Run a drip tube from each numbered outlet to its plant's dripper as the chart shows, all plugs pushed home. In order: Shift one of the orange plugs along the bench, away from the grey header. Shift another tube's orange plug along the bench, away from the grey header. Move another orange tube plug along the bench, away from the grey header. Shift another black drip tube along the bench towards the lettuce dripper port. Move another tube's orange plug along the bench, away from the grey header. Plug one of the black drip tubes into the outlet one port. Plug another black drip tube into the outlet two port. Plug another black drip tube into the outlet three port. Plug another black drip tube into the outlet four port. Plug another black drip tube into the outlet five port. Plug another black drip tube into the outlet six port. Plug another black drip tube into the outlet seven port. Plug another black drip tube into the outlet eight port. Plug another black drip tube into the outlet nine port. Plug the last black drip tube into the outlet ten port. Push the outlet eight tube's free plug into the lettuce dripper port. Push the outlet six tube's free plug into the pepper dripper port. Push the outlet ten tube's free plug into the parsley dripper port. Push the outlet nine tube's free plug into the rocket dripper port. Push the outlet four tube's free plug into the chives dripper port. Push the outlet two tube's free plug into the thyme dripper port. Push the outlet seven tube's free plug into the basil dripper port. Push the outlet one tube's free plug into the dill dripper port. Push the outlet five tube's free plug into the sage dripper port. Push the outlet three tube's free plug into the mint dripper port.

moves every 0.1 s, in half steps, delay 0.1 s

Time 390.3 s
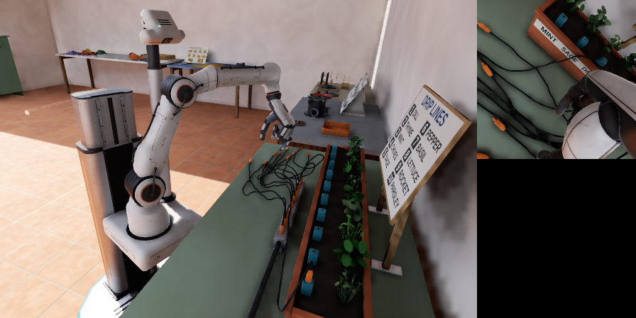C525 R542617554465594504587534464048t521519677i521614678m509562605r486557594l470555584e450552498

R504536597521514496500
R502536597521516496500
R503534595519516496500
R504536591519514496500
R505540583517512495500
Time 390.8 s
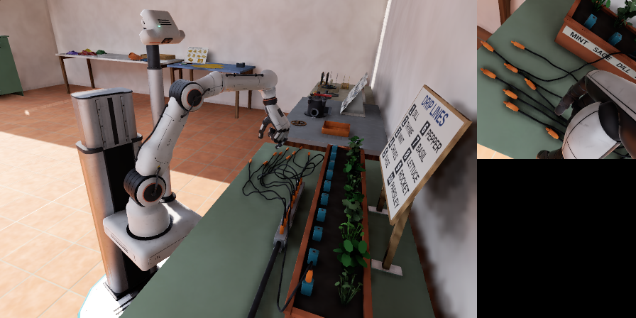C525 R543626582469592524583538460048t521519677i521614678m509562605r486557594l470555584e455558507

R505542554511510496500
R505542526
R505530507504502499500
hold
hold
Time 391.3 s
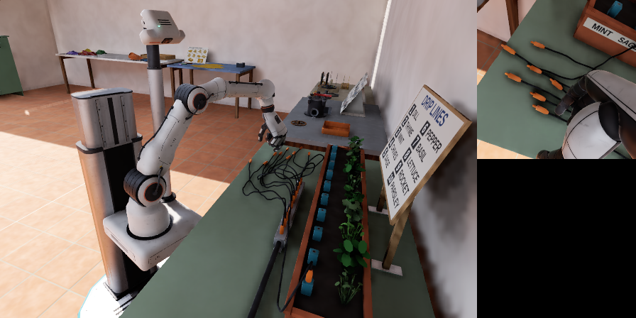C525 R544637596472590533581541458048t521519677i521614678m509562605r486557594l470555584e458562512

hold
hold
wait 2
R501498496
hold
hold
